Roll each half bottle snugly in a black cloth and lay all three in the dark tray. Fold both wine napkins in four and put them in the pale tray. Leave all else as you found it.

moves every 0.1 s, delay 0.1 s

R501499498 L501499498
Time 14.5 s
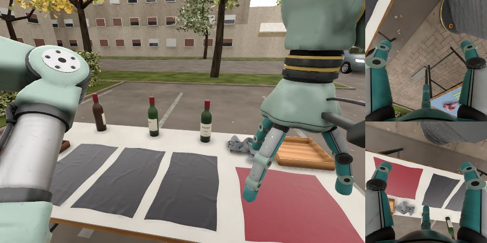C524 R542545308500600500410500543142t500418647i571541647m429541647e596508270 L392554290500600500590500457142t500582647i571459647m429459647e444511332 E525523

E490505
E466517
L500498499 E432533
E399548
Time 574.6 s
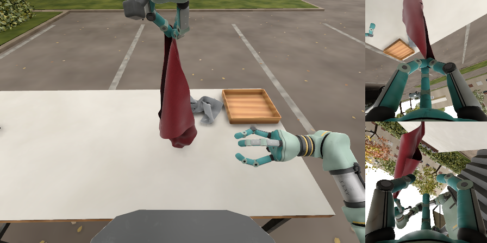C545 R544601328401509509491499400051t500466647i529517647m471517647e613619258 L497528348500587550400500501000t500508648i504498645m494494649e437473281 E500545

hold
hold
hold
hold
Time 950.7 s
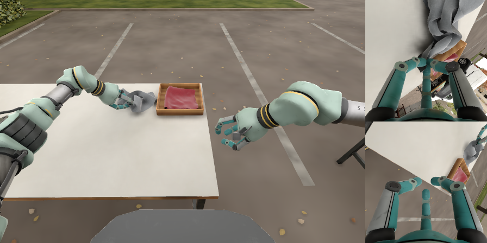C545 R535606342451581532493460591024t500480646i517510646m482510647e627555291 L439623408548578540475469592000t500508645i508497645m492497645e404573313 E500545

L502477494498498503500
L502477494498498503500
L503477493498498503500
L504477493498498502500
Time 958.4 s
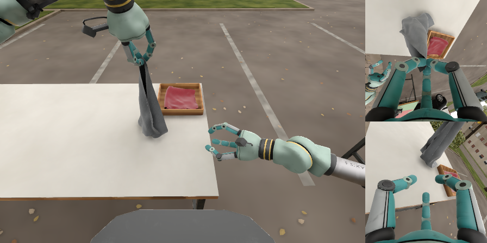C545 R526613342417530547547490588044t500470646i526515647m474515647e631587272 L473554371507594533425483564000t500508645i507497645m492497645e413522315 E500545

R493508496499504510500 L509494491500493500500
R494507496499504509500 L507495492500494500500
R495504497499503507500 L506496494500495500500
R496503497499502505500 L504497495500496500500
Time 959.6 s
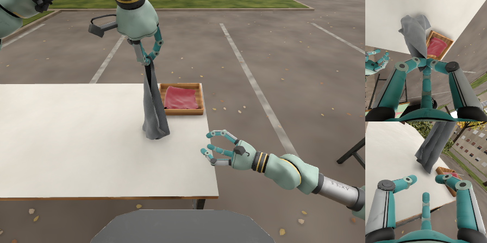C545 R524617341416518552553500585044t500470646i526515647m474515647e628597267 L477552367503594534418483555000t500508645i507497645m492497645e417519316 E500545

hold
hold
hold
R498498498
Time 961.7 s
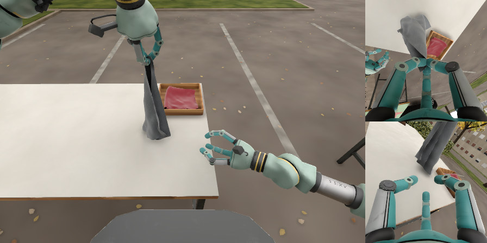C545 R522617342415516550551500586038t500473646i523513647m477513647e628595271 L477552367503594534418483555000t500508645i507497645m492497645e417519316 E500545

R489502511500493501500t500501500i499499500m501500500
R488502513501492501500t500504499i495497498m506496498
R486503512501491502500t500508498i490495497m510494496
R485503511501490502500t500500501i501501501m499501501
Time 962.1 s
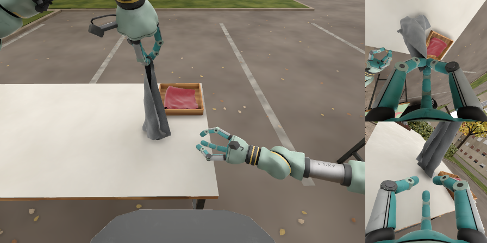C545 R518618346410514542542500591027t500477645i519511645m482510645e625581287 L477552367503594534418483555000t500508645i507497645m492497645e417519316 E500545

R485503511501490501500
R485503511501490501500
R485503511501490501500
R484504511501490502500
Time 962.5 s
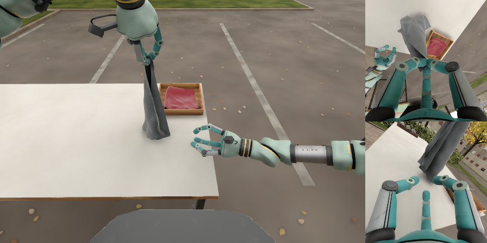C545 R513620351405511530531500595034t500475647i522513647m479513647e617575298 L477552367503594534418483555000t500508645i507497645m492497645e417519316 E500545

R484503511501491502500m499500500
R483503511500492502500
R483503510500492502500
R483503510500492502500
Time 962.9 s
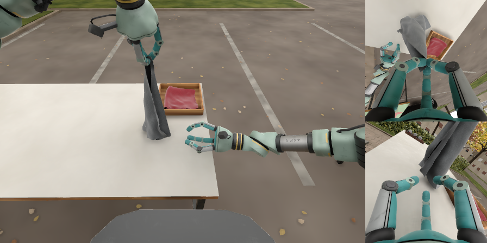C545 R507621355402508520520500598035t500475647i522513647m478513647e608574306 L477552367503594534418483555000t500508645i507497645m492497645e417519315 E500545

R483503510500492502500
R483503509501492502500
R483503509501493502500
R483503508500493502500
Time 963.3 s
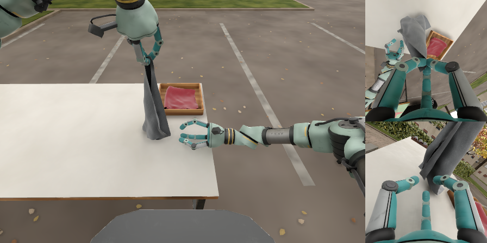C545 R501623358401506509509500600035t500475647i522513647m478513647e598576312 L477552367503594534418483555000t500508645i507497645m492497645e417519315 E500545

R484503507500494501500
R486502506500494501500
R490501504501496501500
R493500503500497501500
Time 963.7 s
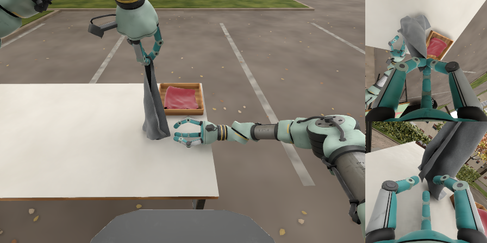C545 R496624361400504502502500600035t500475647i522513647m478513647e589578316 L477552367503594534418483555000t500508645i507497645m492497645e417519315 E500545

R496500501
R498499500500499500500
hold
hold
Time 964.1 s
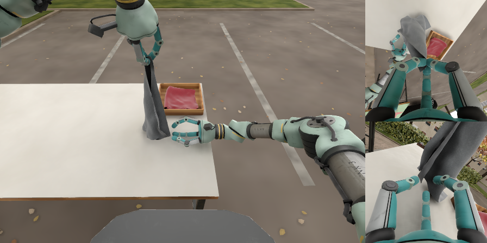C545 R495625361400503500500500600035t500475647i522513647m478513647e587579316 L477552367503594534418483555000t500508645i507497645m492497645e417519315 E500545

hold
hold
hold
R501498498
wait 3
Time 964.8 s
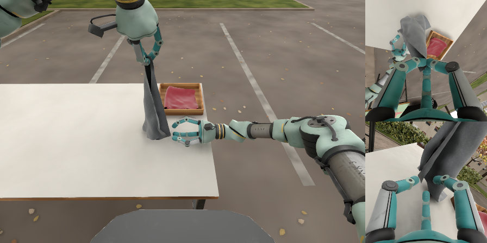C545 R495624361400504500500500600035t500475647i522513647m478513647e587579316 L477552367503594534418483555000t500508645i507497645m492497645e417519315 E500545

R499499499
R497499500
R494499500
R493498500
R491498500
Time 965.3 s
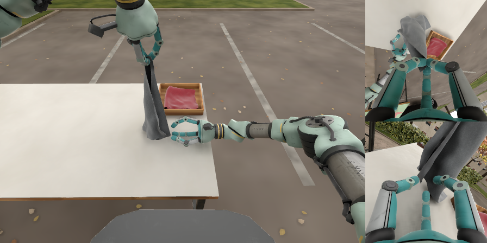C545 R494625362400504500500500600035t500475647i522513647m478513647e586579317 L477552367503594534418483555000t500508645i507497645m492497645e417519315 E500545

R490499500
R488499500
R489499501
R490499501
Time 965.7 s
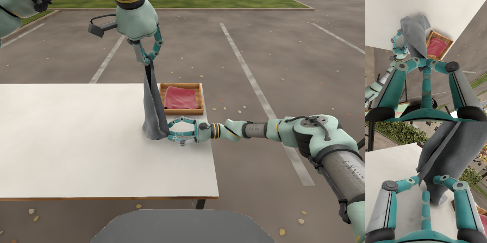C545 R490625363400504500500500600035t500475647i522513647m478513647e583580317 L477552367503594534418483555000t500508645i507497645m492497645e417519315 E500545

R492499501
R493499500
R495498499
hold
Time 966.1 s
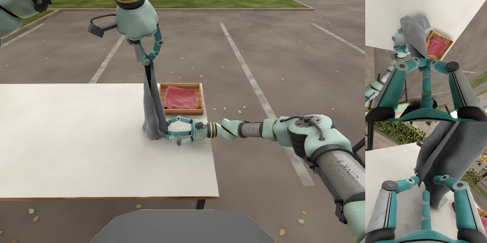C545 R487625363400504500500500600035t500475647i522513647m478513647e581580318 L477552367503594534418483555000t500508645i507497645m492497645e417519315 E500545

hold
R500498499
hold
hold
hold
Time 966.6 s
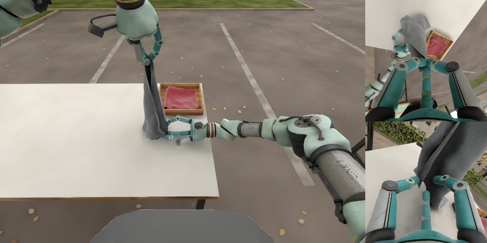C545 R487625363400504500500500600035t500475647i522513647m478513647e581580318 L477552367503594534418483555000t500508645i507497645m492497645e417519315 E500545

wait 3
R499498498t500502499i498499499m503498499
R499498497t500506498i494496497m507496497
R498498497t500501500i499499500m502499500
R498498497t500503499i496497499m504498498
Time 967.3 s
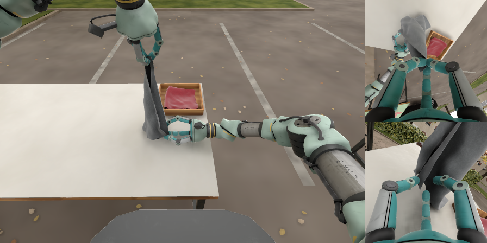C545 R487625363400504500500500600027t500478646i519511645m482511645e581580318 L477552367503594534418483555000t500508645i507497645m492497645e417519315 E500545

R498498497t500501501i500500502m500500501
R498498497t500501500i499500500m501499500
Rt500504499i496498498m505497498
R499498498t500504501i496498501m503498501
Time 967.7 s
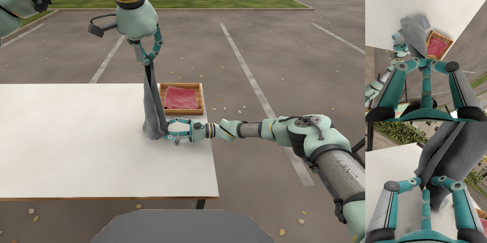C545 R486625362400504500500500600025t500479646i518510646m482510646e581580318 L477552367503594534418483555000t500508645i507497645m492497645e417519315 E500545

R499498497t500503501i498499501m502499501
Rt500503501i499499502m501500502
R499499496t500501500i499500500m501500500
R499499496t500504498i494497497m505497497
